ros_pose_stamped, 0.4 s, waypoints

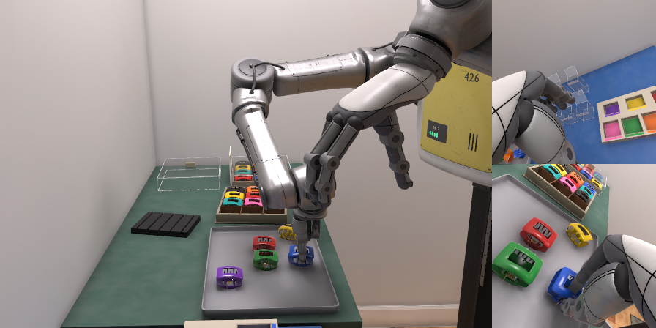R 432 -99 46, 0 0 -100, -42 -91 0, 0, tips 17 39 134, 17 61 136, 7 48 70, -11 45 62. L 567 319 365, 0 0 -100, -100 0 0, 104, tips 9 10 133, 25 -112 135, 7 -113 135, -11 -113 131. Base. Camera 887 803 566, -32 -90 -29, -94 35 -2
right_pose: {position: {x: 0.4318, y: -0.0989, z: 0.0460}, orientation: {x: -0.977, y: 0.215, z: 0.001, w: 0.001}}
right_gripper: {position: 0.0000}
right_thumb: {thumb_x: 0.0166, thumb_y: 0.0390, thumb_z: 0.1343}
right_index: {index_x: 0.0173, index_y: 0.0612, index_z: 0.1357}
right_middle: {middle_x: 0.0071, middle_y: 0.0476, middle_z: 0.0704}
right_ring: {ring_x: -0.0105, ring_y: 0.0446, ring_z: 0.0623}
left_pose: {position: {x: 0.5672, y: 0.3190, z: 0.3646}, orientation: {x: 0.707, y: -0.707, z: 0.000, w: 0.001}}
left_gripper: {position: 0.1037}
left_thumb: {thumb_x: 0.0088, thumb_y: 0.0099, thumb_z: 0.1331}
left_index: {index_x: 0.0249, index_y: -0.1125, index_z: 0.1348}
left_middle: {middle_x: 0.0065, middle_y: -0.1126, middle_z: 0.1353}
left_ring: {ring_x: -0.0113, ring_y: -0.1132, ring_z: 0.1313}
base: {forward: 0.0000, left: 0.0000, turn_left: 0.000}

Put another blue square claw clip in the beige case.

right_pose: {position: {x: 0.4314, y: -0.1192, z: 0.0891}, orientation: {x: -0.977, y: 0.215, z: 0.001, w: 0.000}}
right_thumb: {thumb_x: 0.0176, thumb_y: 0.0516, thumb_z: 0.1304}
right_index: {index_x: 0.0187, index_y: 0.0493, index_z: 0.1318}
right_middle: {middle_x: 0.0071, middle_y: 0.0480, middle_z: 0.0686}
right_ring: {ring_x: -0.0110, ring_y: 0.0459, ring_z: 0.0605}
left_pose: {position: {x: 0.5671, y: 0.3190, z: 0.3647}, orientation: {x: 0.707, y: -0.707, z: 0.000, w: 0.001}}
